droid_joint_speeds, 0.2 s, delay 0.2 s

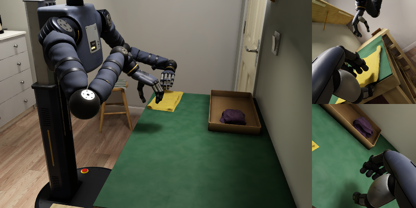R joints 46 45 -67 144 21 -99 73, 401 -123 913, 10 -1 -100, 99 9 10, 41, tips 15 19 124, 21 75 126, 3 75 125, -13 75 122, -28 77 109. L joints 7 53 -18 81 133 -84 -102, 398 276 817, 0 -66 -75, 0 75 -66, 32, tips 16 -25 124, 21 -70 125, 4 -73 125, -13 -69 121, -28 -71 109. Torso joints 678. Base. Camera 605 -1211 1360, -15 91 -39, 99 17 1

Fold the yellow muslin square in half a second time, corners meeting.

[0.00, 0.00, 0.00, 0.00, 0.00, 0.00, 0.00, 0.57, 0.000, 0.000, 0.000, 0.000, 0.000, 0.000, 0.000, 0.000, 0.000, 0.000, 0.000, 0.000, 0.000, 0.000, 0.000, -0.01, 0.01, 0.01, 0.01, 0.01, 0.00, 0.01, 0.71, 0.000, 0.000, 0.000, 0.000, 0.007, 0.000, 0.001, 0.012, 0.000, 0.000, 0.000, 0.000, 0.000, 0.000, 0.000, 0.000, 0.000, 0.000, 0.00]
